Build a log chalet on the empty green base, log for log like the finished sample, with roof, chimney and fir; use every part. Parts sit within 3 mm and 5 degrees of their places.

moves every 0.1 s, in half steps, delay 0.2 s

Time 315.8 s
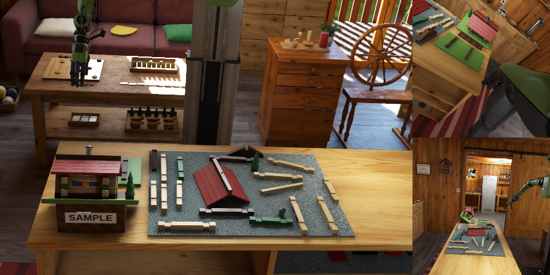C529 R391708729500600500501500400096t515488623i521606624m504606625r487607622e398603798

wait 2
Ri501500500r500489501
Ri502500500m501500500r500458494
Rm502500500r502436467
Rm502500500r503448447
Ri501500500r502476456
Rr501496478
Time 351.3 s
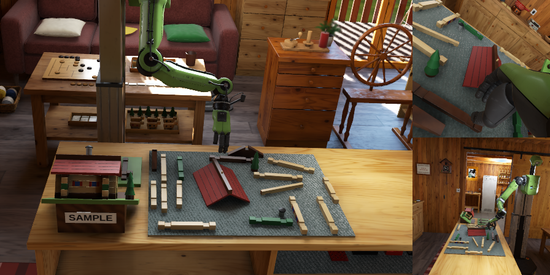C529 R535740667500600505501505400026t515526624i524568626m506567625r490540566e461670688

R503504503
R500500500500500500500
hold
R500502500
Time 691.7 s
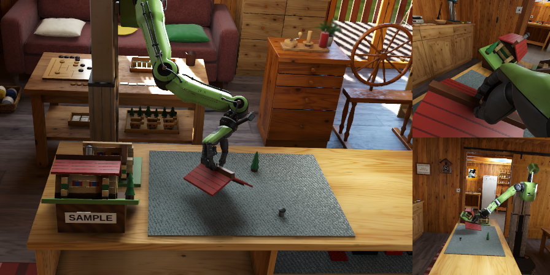C529 R527726610516585450412489454009t514536623i523560625m506561624r490541557e478674674

R497490541487448501500r499501499
R495500566494446503500
R492508586501446504500
R482518602508448506500
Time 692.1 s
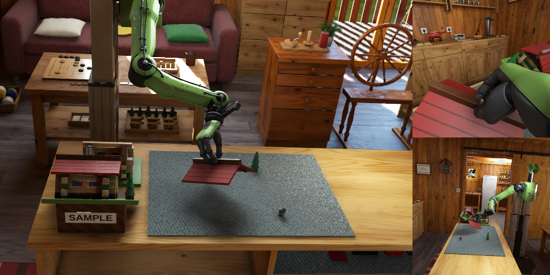C529 R526722615536578449435482427009t515536623i523560625m506561624r490542556e457669666

R473524613514450509500
R465526616518454511500
R461524611521460511500
R463522596519470509500
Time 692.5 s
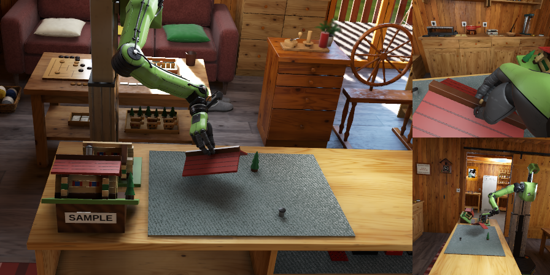C529 R522726638548583470467485407009t515536623i523560625m506561624r489543556e445658660

R465518578517476509500
R467514565515482508500
R470510557514486506500
R481506536510492505500
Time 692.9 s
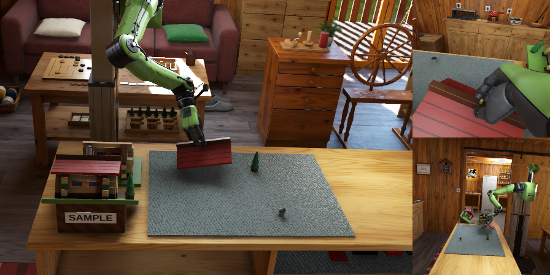C529 R514730657546588491489496401009t515536623i523560625m506561624r489543556e442649656

hold
R499502501
hold
hold
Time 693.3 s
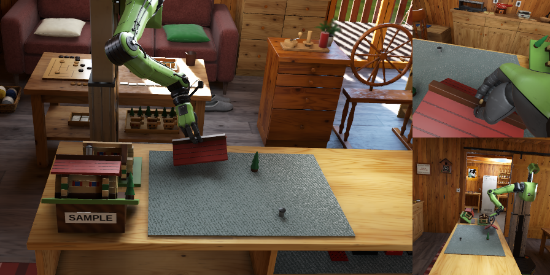C529 R511731664544590498494501400009t515536623i523560625m506561624r489543556e441647656

hold
R499494501
R499484501e501486499
R500470500e499474501
R500456500e499460501
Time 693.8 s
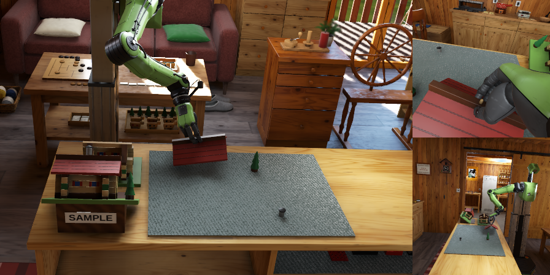C529 R510730663544590498494501400009t515536623i523560625m506561624r489543556e441647656

R500446500e509444495
R500438500e520430490
R501442499e517434492
R501448501e506448497
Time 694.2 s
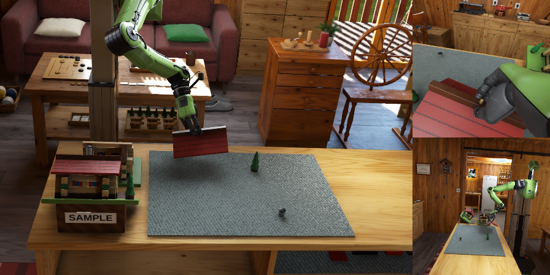C529 R510721663545590498494501400009t515536623i523560625m506561624r489543556e441638656

R501452501e500456500
R500452500501500501500i499489496m500495498e499458501
R500452500e500454500
R500452500e500454500
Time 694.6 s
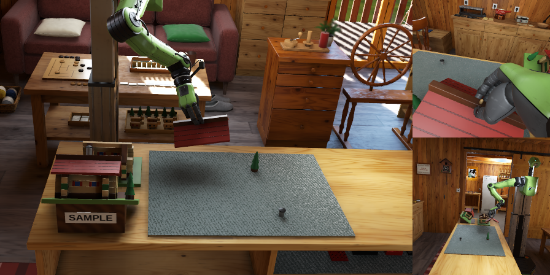C529 R510710664545589498494500400009t515536623i523560625m506561624r489543556e443626655

R500460500e491466505
R500474500e485482508
R500488500
hold
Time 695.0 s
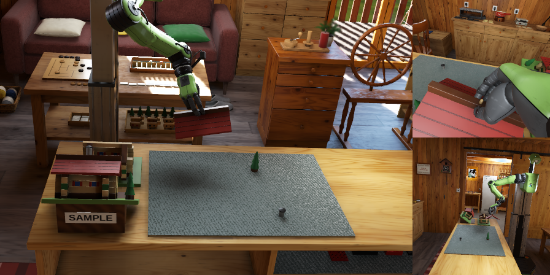C529 R511701664544590498494501400009t515536623i524559625m506561624r489543556e442617655

hold
hold
hold
hold
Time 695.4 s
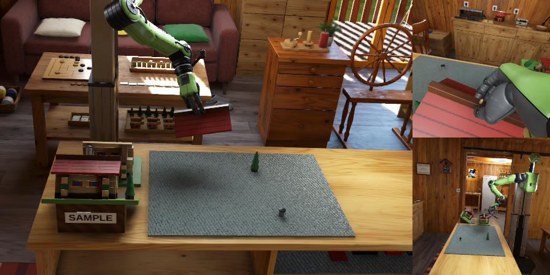C529 R511701663544590498494501400009t515536623i524559625m506561624r489543556e441617656

B493500500
B482500500
B469500500
B458500500
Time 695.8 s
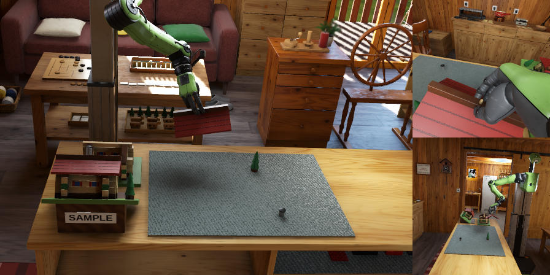C529 R510701663544590498494501400009t515536623i524559625m506561624r489543556e440617656

B447500500
B440500500
B436500500
B434500500
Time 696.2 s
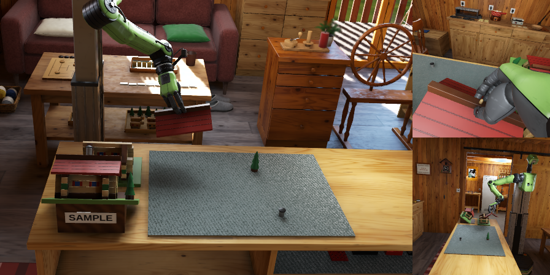C529 R494701662544590498494501400009t515536623i524559625m506561624r489543556e424617654

Rt504515494i497488495 B434500500
B437500500
B442500500
B450500500
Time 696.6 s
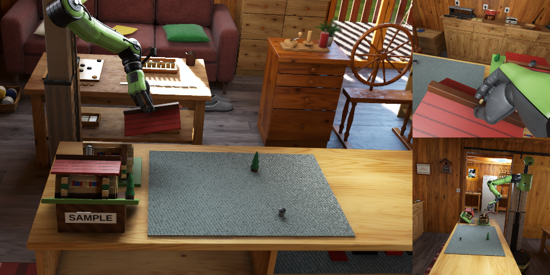C529 R463701659544590498494501400009t515536623i523559625m506561624r489543556e397617652

B459500500
B471500500
B484500500
hold
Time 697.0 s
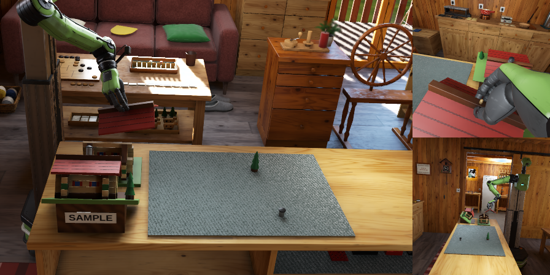C529 R442700657545590498494501400009t515536623i523559625m506561624r489543556e375617650

hold
hold
hold
hold
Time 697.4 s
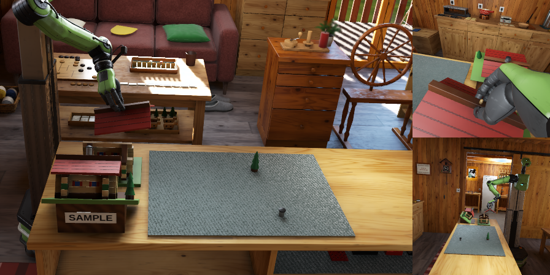C529 R441701657544590498494501400009t515536623i523559625m506561624r489543556e371617649

R491504490497498503500
R488512475494496508500
R482524457489492515500
R473534441486490521500
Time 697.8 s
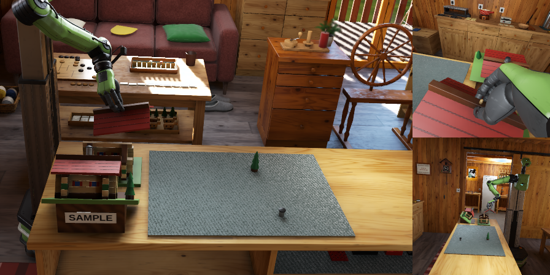C529 R439701655543590497495499400009t515536623i523559625m506561624r489543556e371616649

R466538433486490523500
R465538437489492521500
R475538455496494514500
R488538475504498507500
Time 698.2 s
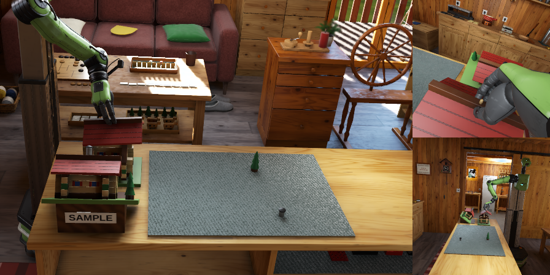C529 R433709643529595492503490400009t515536623i523559625m506561624r489543556e371615649

R498532491
R500524497503500503500
R500512500501500501500
hold
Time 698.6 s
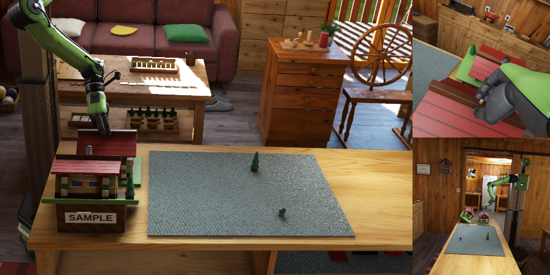C529 R431717638525597493505492400009t515536623i523559625m506560624r489543556e366621652

hold
hold
Rt502516495m500496499
R499500501499500501500
R499502501
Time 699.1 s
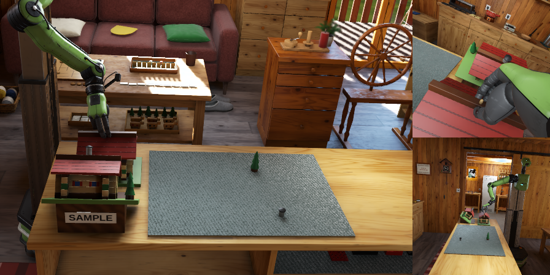C529 R431718638524597494505492400009t515536623i523559625m506560624r489543556e365624653

R499504501
R500506500500500500500
R500508500
R500508500501500501500
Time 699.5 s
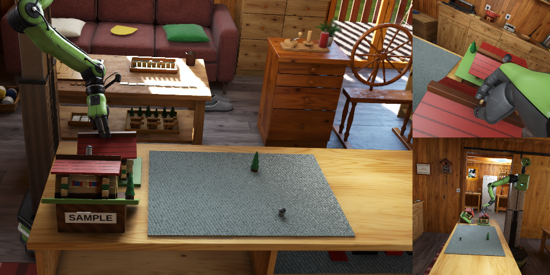C529 R431718638523597493505492400009t514536624i523559625m506561625r489543556e364625654

R500508500
R500508500503500500500
R500510500
R500508500
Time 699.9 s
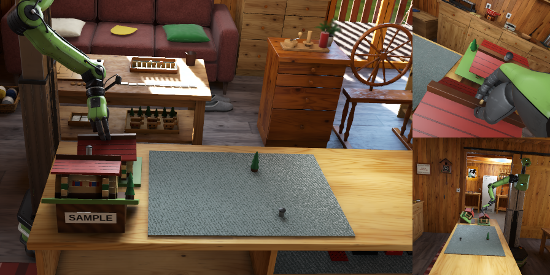C529 R431720638523597494505493400009t514536624i523559625m506561625r489543556e363627655

R500498500500500500500t505516494i499489496m500494498
hold
R501500499
hold
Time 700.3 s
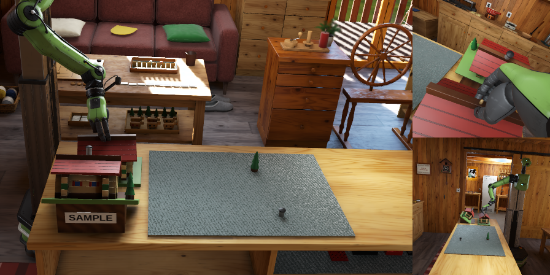C529 R431721638523597495505493400009t514536624i523559625m507561625r489543556e363628656

hold
hold
R500494500
R501488501499500499500
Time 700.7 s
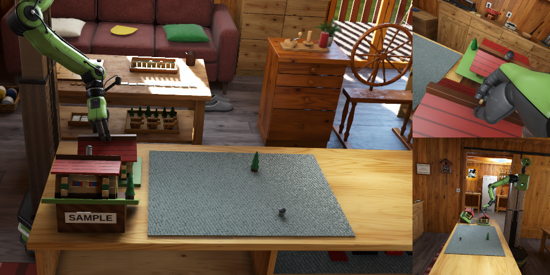C529 R431721638523597495505493400009t515536624i524559625m507561625r489543556e363628656

R500486503
R498488504
R499492501
R500496500499500501500
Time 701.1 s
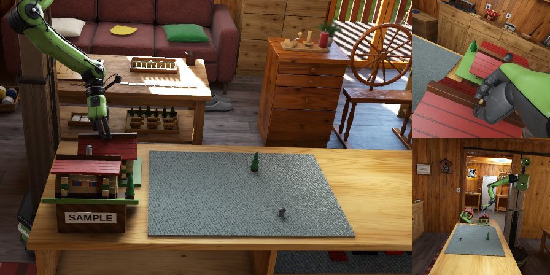C529 R431719638524597494505493400009t515536624i524559625m507561625r489543556e364626654

R500498500
R500498500500500500500
R500498500
hold
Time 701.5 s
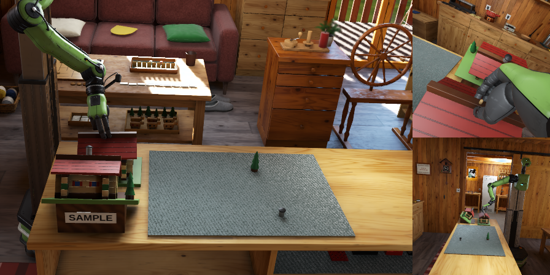C529 R431718638523597493505492400009t515536624i524559625m507561625r489543556e364625654

hold
R500500503499504501500
R498500504499506501500
R498498504499506501500
R497498503499506501500
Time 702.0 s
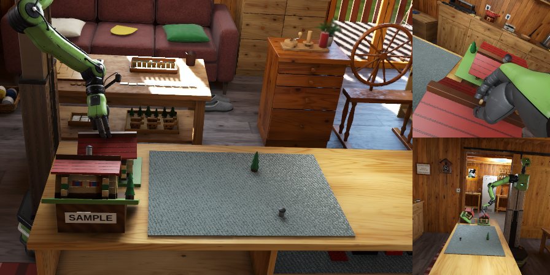C529 R431718638523597493504492400009t515536624i524559625m507561625r489543556e364626654

R497498503499504501500
hold
R501498501
hold
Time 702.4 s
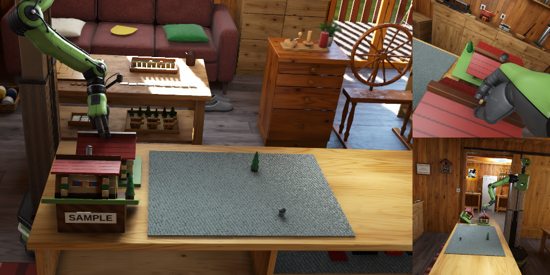C529 R430718638522597491500491400009t515536624i524559625m507561625r489543556e363628655

hold
R500500500
hold
R500504500
R500506500
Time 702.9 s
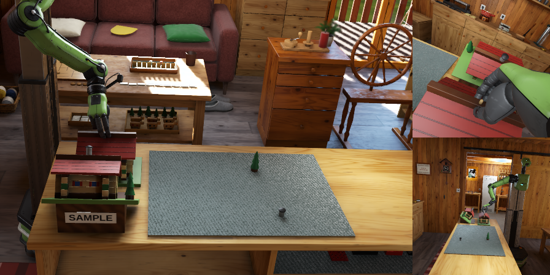C529 R430718638522597491500490400009t515536624i524559625m507561625r489543556e363628655

R500508500503500500500
R500508500
R500508500
R500508500
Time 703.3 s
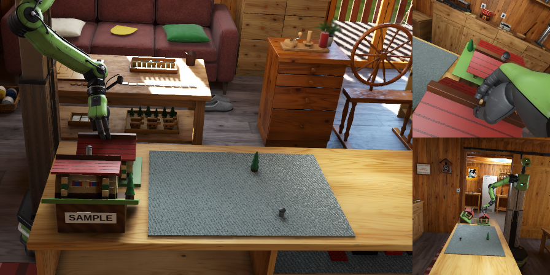C529 R431720638522597491501491400009t515536624i524559625m507561625r489543556e363629656

R500510500501500501500
R500508500
R500504500
hold
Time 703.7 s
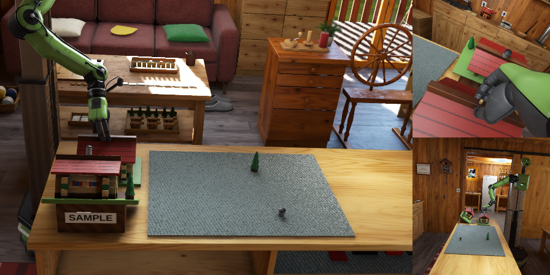C529 R431722638522597492501492400009t515536624i524559625m507561625r489543556e362632657

hold
R500502500t502508498i499494498m499497499
Rt500499500i500499500m500499500
Rt500498500i500502500m500502500
Rt500497500i500503500m500503500
Rt500497500i500503500m500504500
Rt500498500
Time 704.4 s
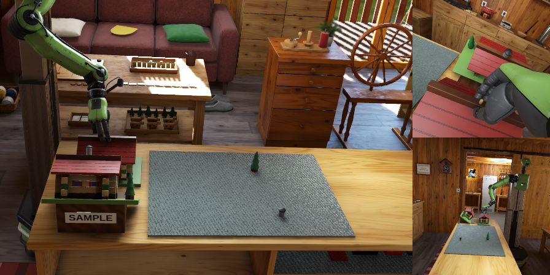C529 R431722638521597493501492400012t515534624i524560625m507562625r489543556e362632658

Rt500497500i500502500m500501500r500499503
Rr501498506
R500492500t500495500i500504500m500502500r501497507
R500478503497500497500r501499506
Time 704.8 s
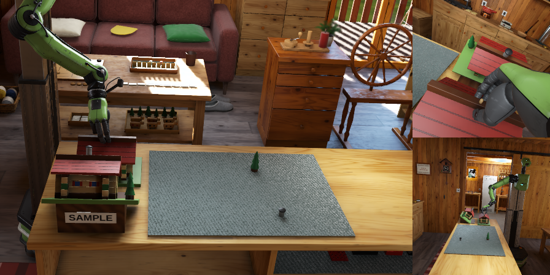C529 R431722638521597493501492400018t515531624i524563625m507565625r489543556e362632658

R498458504492498500500t500494500i500506500m500505500r500500504
R498438504486496502500r500500503
R501436504483496505500
R501450504486496505500
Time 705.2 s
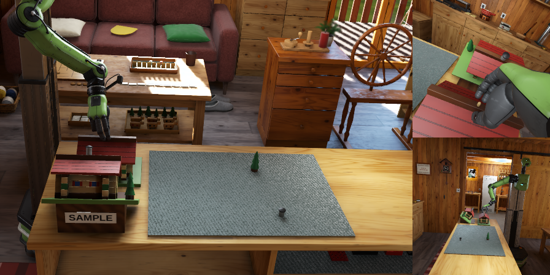C529 R430718638522597490501490401026t515526624i524567625m507567625r490540564e364627655

R500470503491498502500
R499486501
R500496500499500501500
hold
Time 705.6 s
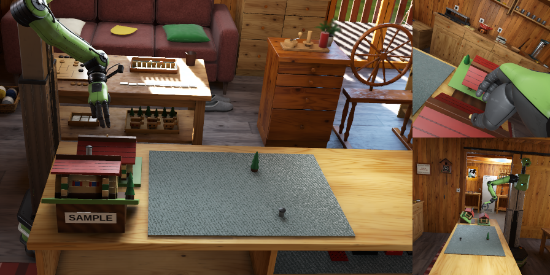C529 R430708639520596482504481402032t515524624i524570625m507570625r490540566e369617650

hold
hold
B501500500
B506500500
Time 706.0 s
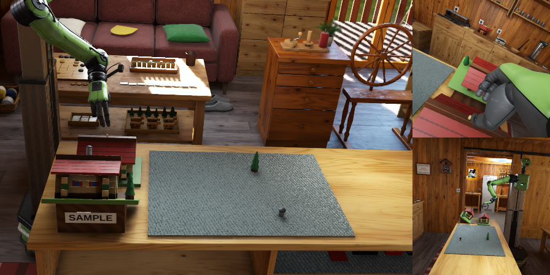C529 R430707639520596481504479402032t515523624i524570625m507570625r490540566e369617650

B512500500
B519500500
B526500500
B533500500
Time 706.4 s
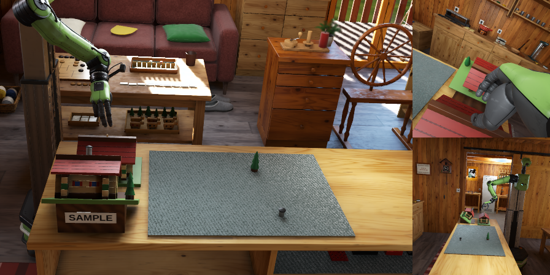C529 R433707639520596481504480402032t515523624i524570625m507570625r490540566e372617650

B539500500
B544500500
B549500500
B554500500
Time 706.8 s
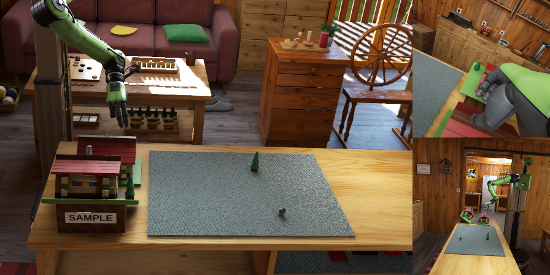C529 R448707640520596481504479402032t515523624i524570625m507570625r490540566e385617651

B558500500
B563500500
B567500500
B570500500
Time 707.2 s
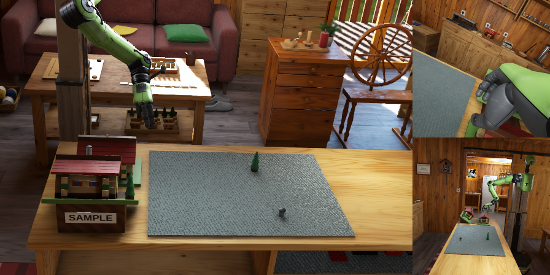C529 R471707642520596481504479402032t515523624i524570625m507570625r490540566e407617653

B572500500
B573500501
B575500501
B576500500
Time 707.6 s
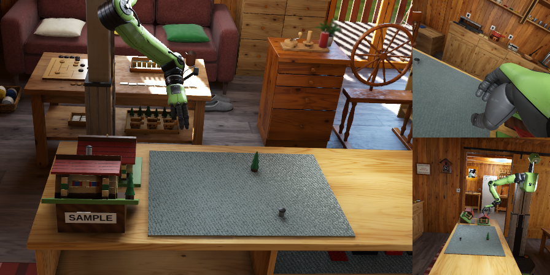C529 R497707645520596481504479402032t515523624i524570625m507570625r490540566e436617656

B576500500
B575500500
B575500500
B572500500
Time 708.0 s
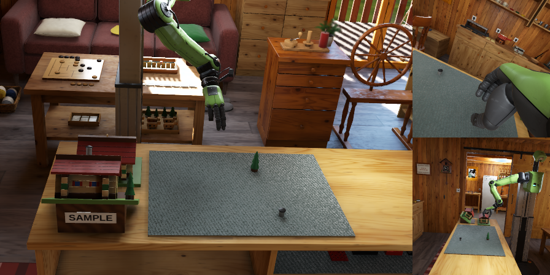C529 R532707648519596481504479402032t515523624i524570625m507570625r490540566e467617659

B570500500
B568500500
B564500500
B560500500
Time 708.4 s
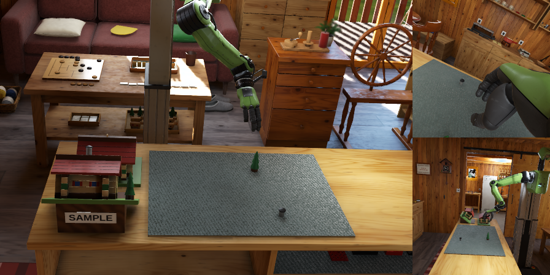C529 R563707651519596481504479402032t515523624i524570625m507570625r490540566e498618661

B556500500
B551500500
B545500500
B539500500
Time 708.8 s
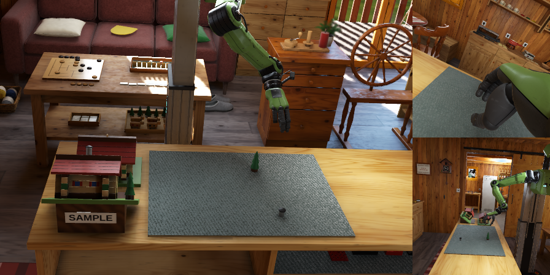C529 R588707653519596481504479402032t515523624i524570625m507570625r490540566e524618664

B533500500
B528500500
B522500500
B515500500
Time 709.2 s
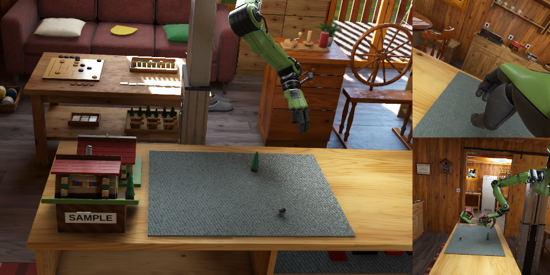C529 R603707654519596481504479402032t515523624i524570625m507570625r490540566e541618665

B507500501
hold
hold
hold
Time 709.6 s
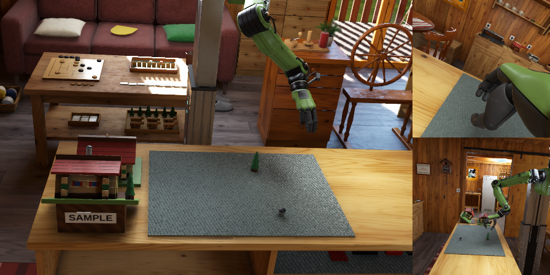C529 R609707655519596481504479402032t515523624i524570625m507570625r490540566e547618666

hold
hold
hold
hold
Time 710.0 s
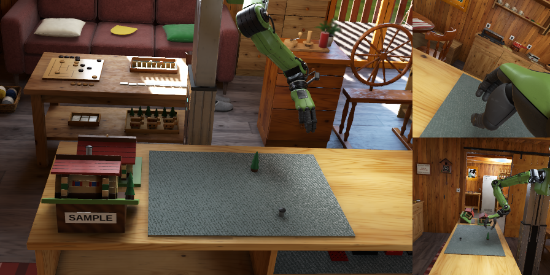C529 R608707655520596481504479402032t515523624i524570625m507570625r490540566e547617666

hold
R502512482501496501500
R508524461503490503500
R511536438504484507500
